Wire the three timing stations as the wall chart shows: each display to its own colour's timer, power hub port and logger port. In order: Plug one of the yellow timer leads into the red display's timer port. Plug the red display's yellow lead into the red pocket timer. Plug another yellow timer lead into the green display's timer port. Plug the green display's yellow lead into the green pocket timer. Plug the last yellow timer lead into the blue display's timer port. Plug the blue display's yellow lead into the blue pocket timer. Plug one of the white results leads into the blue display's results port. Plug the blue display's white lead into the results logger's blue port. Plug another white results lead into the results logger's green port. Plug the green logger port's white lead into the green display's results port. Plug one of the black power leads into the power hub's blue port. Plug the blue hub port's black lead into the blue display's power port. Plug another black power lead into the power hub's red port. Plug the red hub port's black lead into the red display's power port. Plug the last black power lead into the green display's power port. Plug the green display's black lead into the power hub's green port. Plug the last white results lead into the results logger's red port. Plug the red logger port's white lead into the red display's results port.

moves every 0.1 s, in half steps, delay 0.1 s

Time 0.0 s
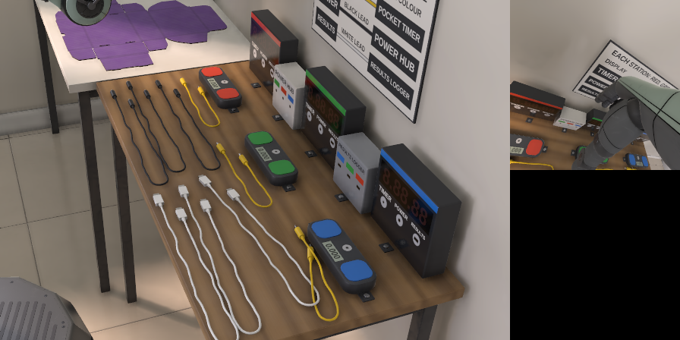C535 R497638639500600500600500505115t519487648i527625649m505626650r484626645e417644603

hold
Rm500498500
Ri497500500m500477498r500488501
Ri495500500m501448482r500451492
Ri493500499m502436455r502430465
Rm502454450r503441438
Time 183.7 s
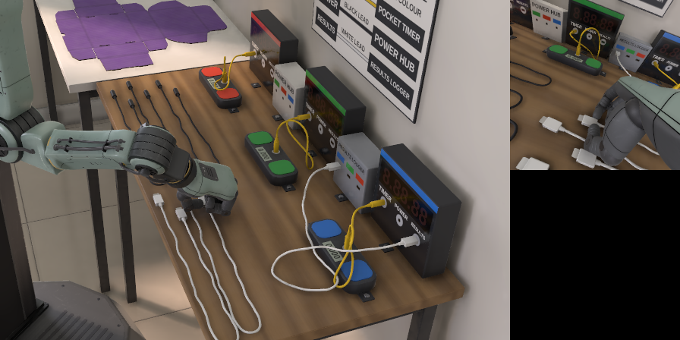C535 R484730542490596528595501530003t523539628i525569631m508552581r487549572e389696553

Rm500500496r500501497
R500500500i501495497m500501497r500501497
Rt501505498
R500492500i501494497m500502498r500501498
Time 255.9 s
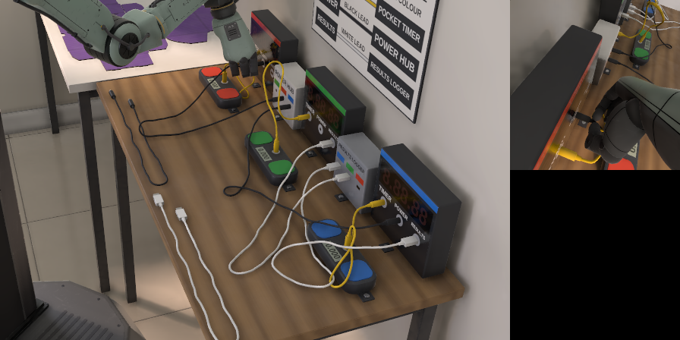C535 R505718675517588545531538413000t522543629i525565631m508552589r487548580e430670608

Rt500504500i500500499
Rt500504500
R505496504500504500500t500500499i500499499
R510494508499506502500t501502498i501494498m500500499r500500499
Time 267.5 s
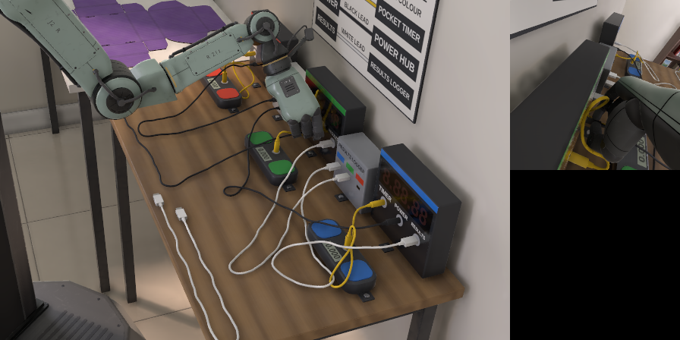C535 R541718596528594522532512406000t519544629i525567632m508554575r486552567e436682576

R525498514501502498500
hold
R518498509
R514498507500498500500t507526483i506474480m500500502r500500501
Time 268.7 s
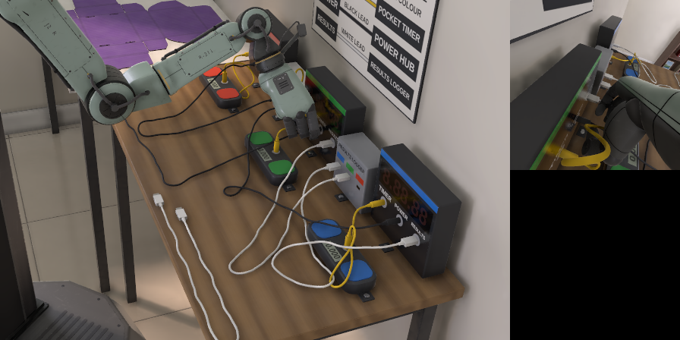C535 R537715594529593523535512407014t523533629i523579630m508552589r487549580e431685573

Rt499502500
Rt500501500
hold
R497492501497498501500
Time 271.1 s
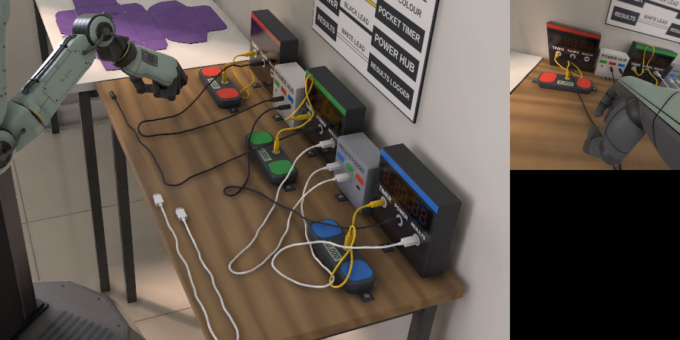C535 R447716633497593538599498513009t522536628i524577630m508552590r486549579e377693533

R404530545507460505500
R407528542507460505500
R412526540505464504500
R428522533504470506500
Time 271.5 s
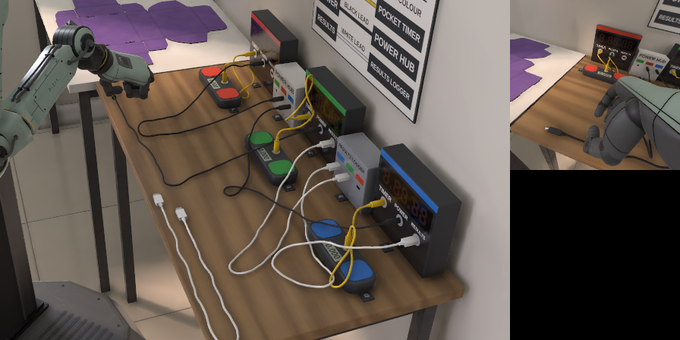C535 R426722642485591538591498541009t522536628i524577630m508552590r486549579e379692526

R449516523504478506500
R471510515503486503500
R487506506
hold
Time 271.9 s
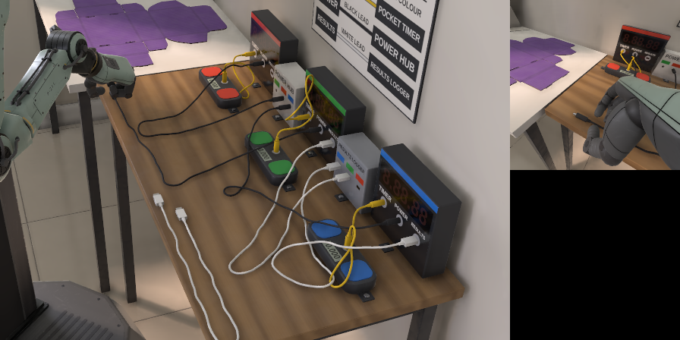C535 R418724646478590537586500551009t522536628i524577630m508552590r486549579e380691525

hold
hold
R503508514500498500500
R504518529500496500500
R505530538499496502500
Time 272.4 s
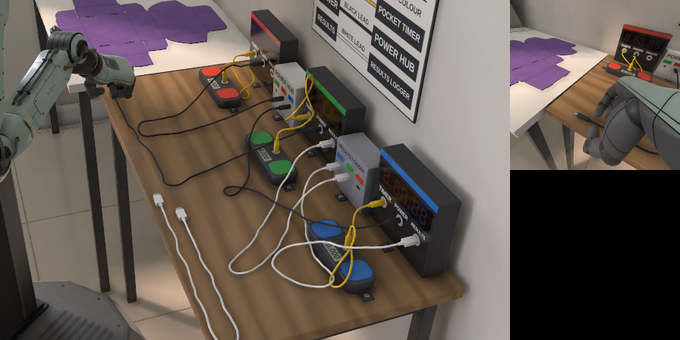C535 R418725648478590537586500552009t522536628i524577630m508552590r486549579e381692528

R507536539500496500500
R505534526500496500500
R501528509
R500516500
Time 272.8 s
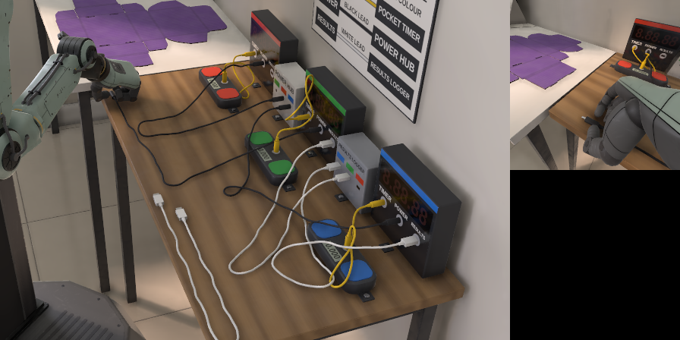C535 R419733655476590536584501554009t522536628i524577630m508552590r486549579e382694533

hold
Rt499502501i500497501
R499506497500500500500t499504501i500496501
hold
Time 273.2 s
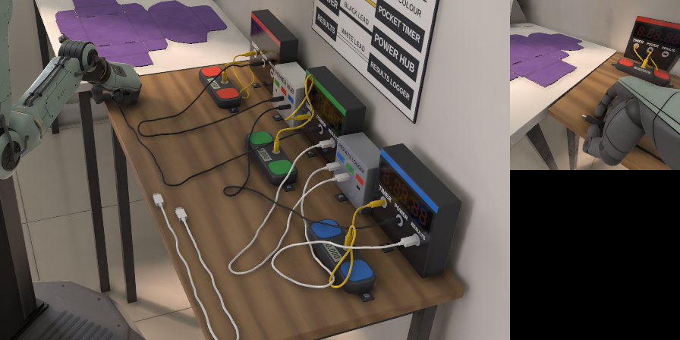C535 R419733655476590537584500554008t523537628i524575630m508552590r486549579e382693533

Ri500495500
Ri500495500
Ri500495500
Rt499502500i501495500
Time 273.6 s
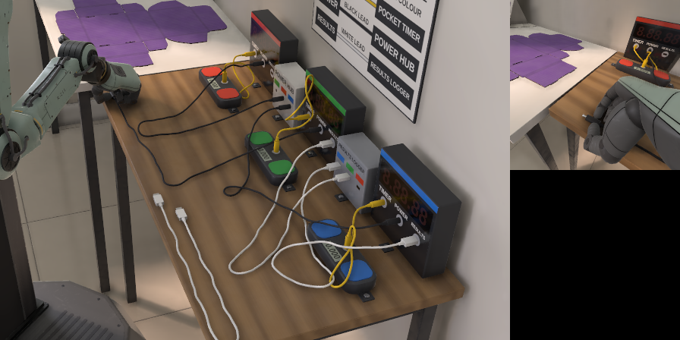C535 R419733655476590537584500554002t523540628i524570630m508552590r486549579e382693533

Rt499503500i501495500
Rt499501499i500499499
Rt500505498i501496497m500500497r500500497
Rt500508496i501493495m500499496r500500496
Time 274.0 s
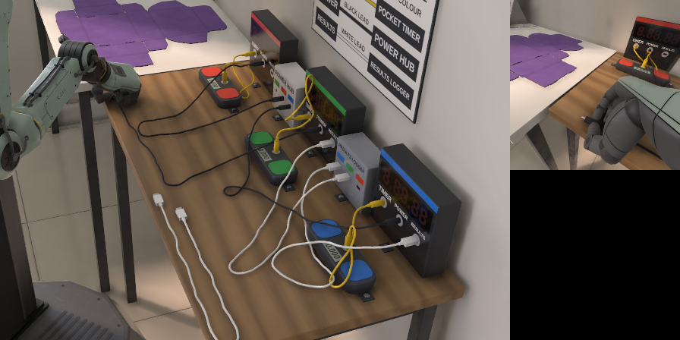C535 R419733655476590537584500554000t523540628i525567630m508552590r486549579e382693533

R500506500t500509497i501492496
R500500500t500509497i501492496m500500496r500500497
R500494500m500500496r500500497
R500484500t501509497i502491496m500500496r500500497
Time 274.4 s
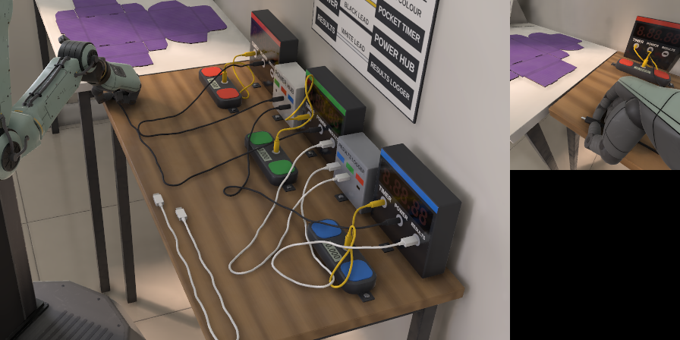C535 R419733655476590536584500554000t523542627i525566630m508552584r486549575e382694533

R500474500t501506498i501494497m500500496r500501497
R501478498t501503499i501496499m500500496r500501497
R500490500m500500496r500501497
Rm500501497r500501497
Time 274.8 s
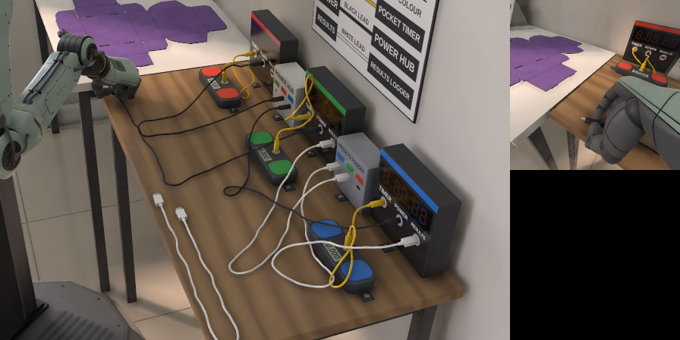C535 R419729654476590537584500554000t523542628i525566631m508552579r486550571e383694533

hold
hold
R503482499500502500500t501507497i501493496m500501500r500501500
R510464497500506500500t502512495i502489493
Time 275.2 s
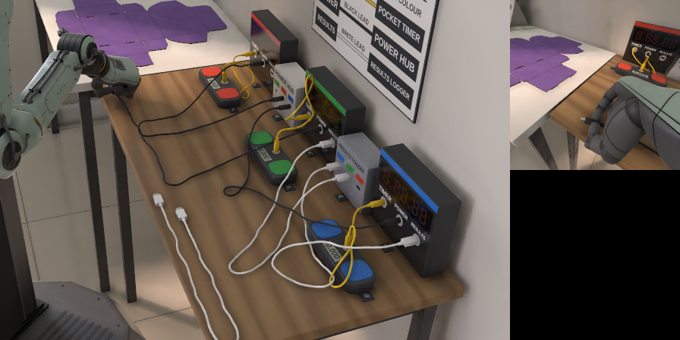C535 R419728654476590537584500554000t523542628i525566631m508553577r486551568e383694534

R530464494501518498500t502513494i502488493r500501500
R554474488500534494500t502514494i502487493m500501499
R577480484499548491500t502515493i502486492r500500499
R592484481499558491500t502518491i503483489
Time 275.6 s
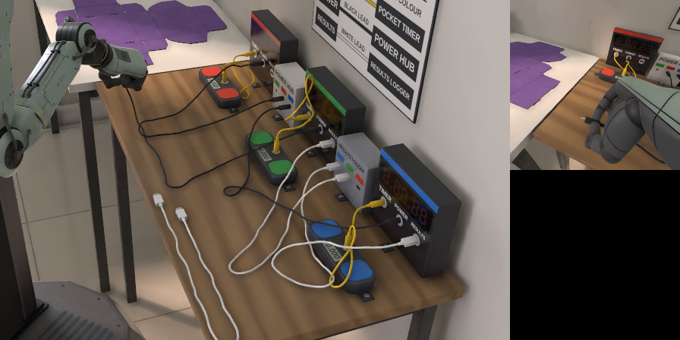C535 R431721652489590541595497532000t523543628i525566631m508554576r486551568e384694536

R599486481497564490500t503520489i504480487
R601486482495566490500t504523487i504478485
R603484483493566489500t504525484i505476482
R604484484493568491500t505528482i506474480
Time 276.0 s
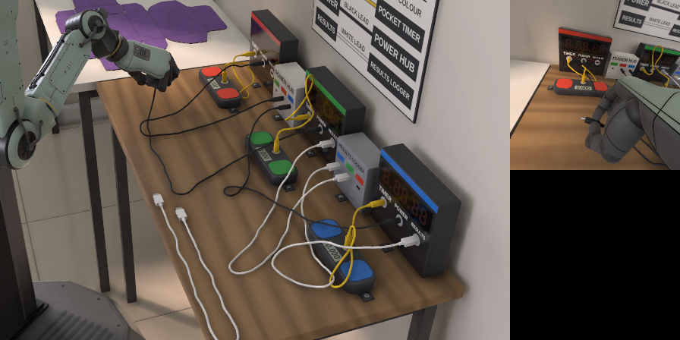C535 R455718648515591538598491484000t523543628i525566631m508554576r486551567e388696550

R604484484491568490500
R606486486490566492500
R603486487489566494500
R601484487489564494500
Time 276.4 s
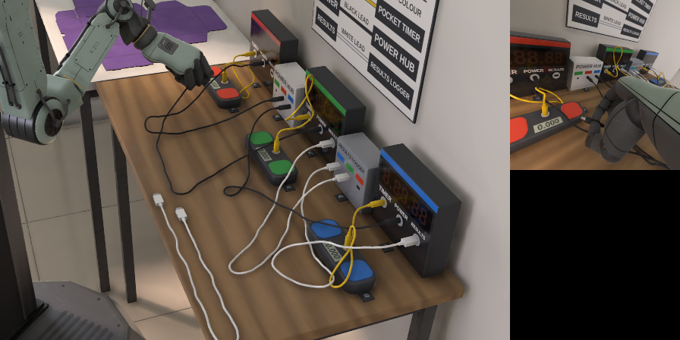C535 R479715644534592520578484439000t523543629i525566631m508554576r486551567e398694573

R594484488489560496500
R587486490490554498500
R580494492492548499500
R569512494493538497500
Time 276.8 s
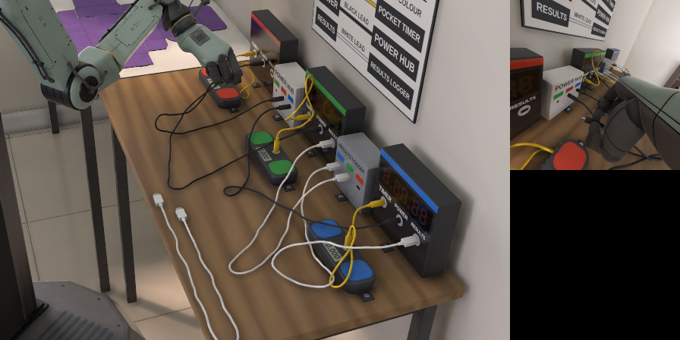C535 R499712640540592498546478414000t523543629i525566631m508554576r486551567e414684594

R559526496494530498500
R540532500496518500500
R523536502500506500500
R508526501
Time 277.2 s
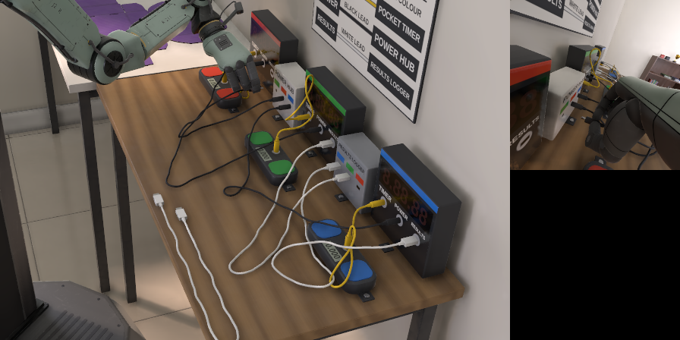C535 R508719640540591489532475409000t523543629i525566631m508554576r486551567e423677602

R502508501
R499500502500500500500t505526483r500501500
Rt504523486i505477483m500500499r500501499
R500500500t503519489i504481487m500501497r500501498
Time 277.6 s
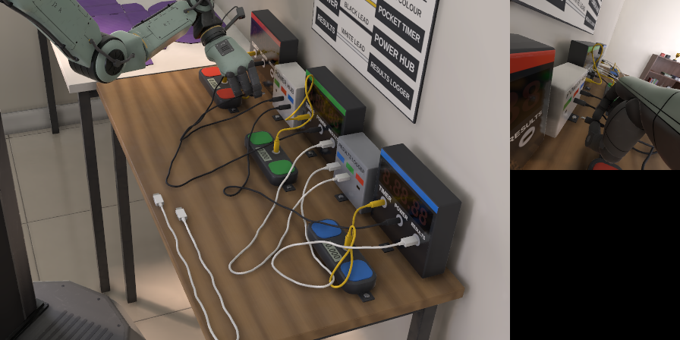C535 R508720640540591489532475409000t523543629i525566631m508554576r486552567e423677602

Rt503515492i503485490r500501498
Rt503513493i503487491m500500499
Rm500499501r500500501
R501498498
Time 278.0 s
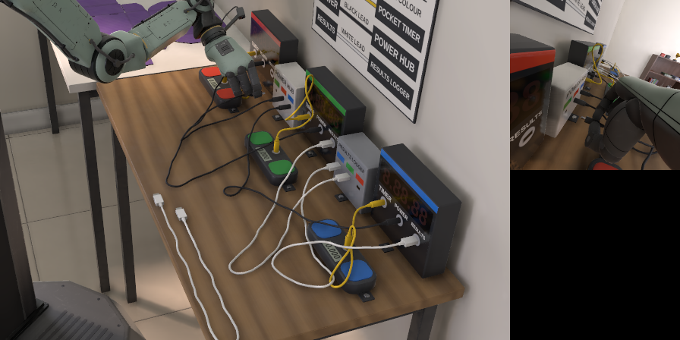C535 R508721640540591489532475409000t523543629i525566631m508555574r486553566e423677602

hold
hold
hold
R514500507499500502500
R529500515498500506500
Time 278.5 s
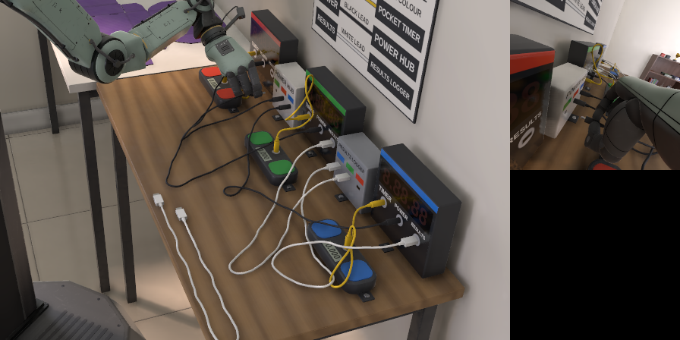C535 R509720640540591489532475409000t523543629i525566631m508554574r486553567e424676603

R531498514t502514492i503486491m500500501r500499501
R524498511t503517490i504483489
R519498507t503517491
R515500506t503513493i503487492r500500499
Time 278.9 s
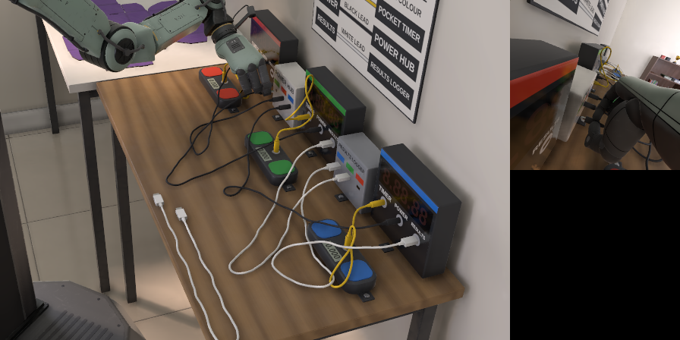C535 R515720643537592488533475409000t523543628i525566631m508554575r486552567e429671607

R509500504
Rt503516492i504485491
Rt503519490i504482488
R504500501t504521488i505480486r500500501
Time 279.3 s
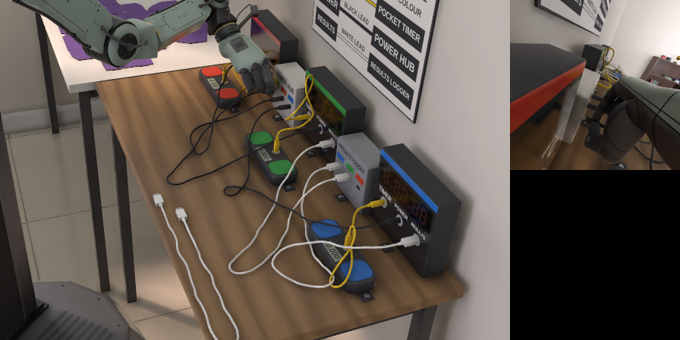C535 R516720643538592488533475409000t523543628i525566631m508554575r486552567e430670608

Rt505525485i506476483
R509498504t505528482i506474480
R515498506500504500500
R519498507
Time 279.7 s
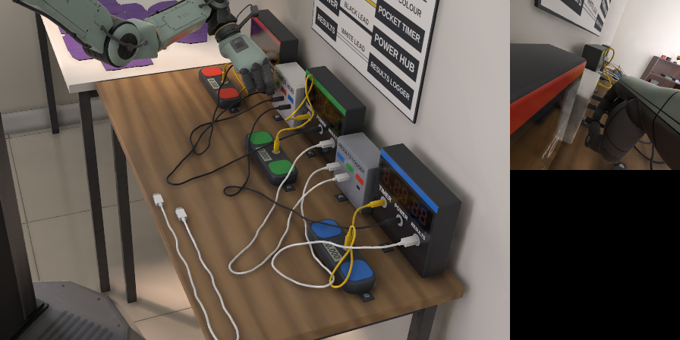C535 R517720643537592488533475409000t522543628i525566631m508554575r486552567e431669609

R522498508501504498500
R524498509t505527482
R521498508
hold
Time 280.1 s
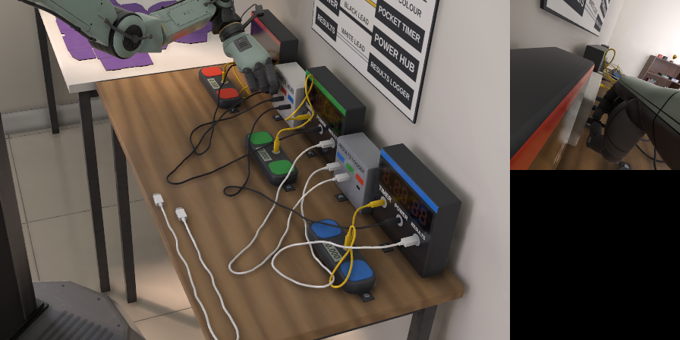C535 R519720644537592487530475408000t520544628i525566631m508554575r486552567e433666611

R517496506
hold
hold
R507496503t504514493i503485491
R500494500502498501500t501500500i500499500
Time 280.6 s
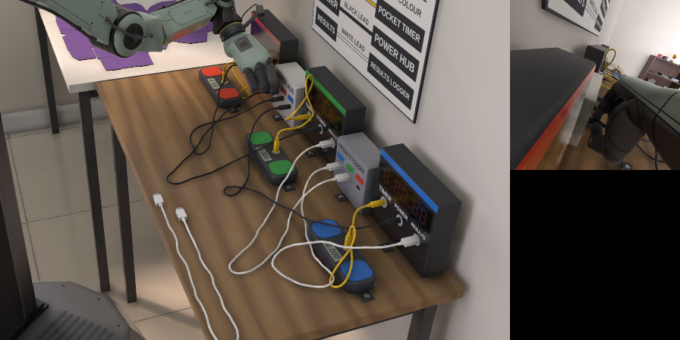C535 R519720644538592487530475408000t519544628i525566631m508554575r486552567e432667610

R489490496499496502500t500499500i499500500
R478486492499494502500t500501500
R467482481501490503500t499501499i500500499
R467476473503488503500t500501499
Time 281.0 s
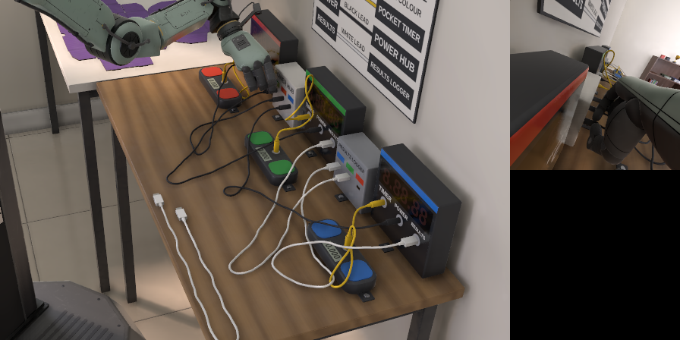C535 R516718643537592489534476409000t519543629i524567632m508554575r486552567e427673605

R473474464502486505500t501496500i499506500m500499505r500498504
R481474461504482506500t502492500i499509499m500498509r500499506
R484476458504478506500t502489502i499511499m500499510r500499506
R483474455504478506500t502493500m500500507r500499507
